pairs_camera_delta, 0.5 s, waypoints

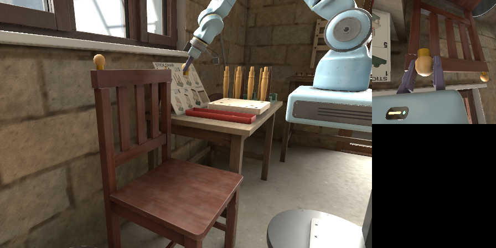R -2 -224 900, -49 82 29, -1 32 -95, 32. Camera 892, 1 -97 -25

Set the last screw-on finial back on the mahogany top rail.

position x=-13 y=-37 z=+8 rotation rx=-2.3 ry=-5.8 rz=-1.0 grip=-31
